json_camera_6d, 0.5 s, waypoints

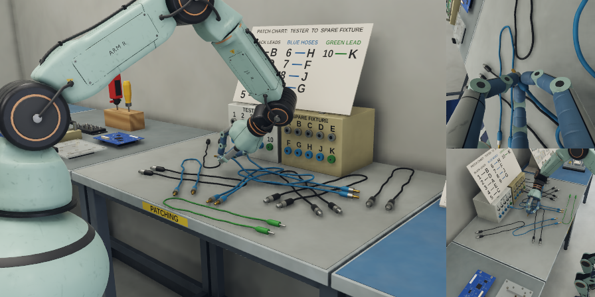R 3 17 1323, -54 47 70, 48 85 -21, 8, tips 0 -11 146, 11 3 145, -12 5 145. Base. Camera 415, -4 -96 -26
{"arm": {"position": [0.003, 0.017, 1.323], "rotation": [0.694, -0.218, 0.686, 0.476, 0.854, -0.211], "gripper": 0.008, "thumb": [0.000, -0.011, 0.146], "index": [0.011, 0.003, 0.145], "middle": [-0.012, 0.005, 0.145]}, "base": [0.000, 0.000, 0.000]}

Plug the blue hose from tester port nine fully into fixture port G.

{"arm": {"position": [0.014, -0.045, 1.297], "rotation": [0.847, -0.185, 0.498, 0.332, 0.916, -0.225], "gripper": 0.000, "thumb": [0.000, -0.009, 0.145], "index": [-0.001, 0.001, 0.139], "middle": [0.000, 0.002, 0.139]}, "base": [0.000, 0.000, 0.000]}
